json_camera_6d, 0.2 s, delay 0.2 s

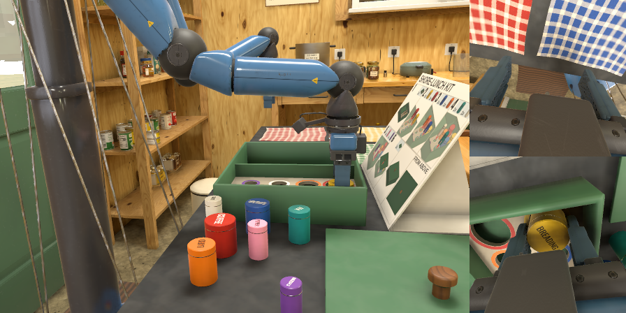R 224 65 829, 5 96 27, -19 27 -94, 51. L 126 -196 1426, 5 96 27, -19 27 -94, 94. Base. Camera 357, -5 -96 -27
{"right": {"position": [0.224, 0.065, 0.829], "rotation": [0.980, 0.006, -0.200, -0.194, 0.273, -0.942], "gripper": 0.051}, "left": {"position": [0.126, -0.196, 1.426], "rotation": [0.980, 0.006, -0.200, -0.195, 0.273, -0.942], "gripper": 0.094}, "base": [0.000, 0.000, 0.000]}

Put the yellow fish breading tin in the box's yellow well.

{"right": {"position": [0.224, 0.066, 0.829], "rotation": [0.979, 0.008, -0.206, -0.200, 0.272, -0.941], "gripper": 0.066}, "left": {"position": [0.126, -0.196, 1.426], "rotation": [0.980, 0.006, -0.201, -0.195, 0.273, -0.942], "gripper": 0.094}, "base": [0.000, 0.000, 0.000]}
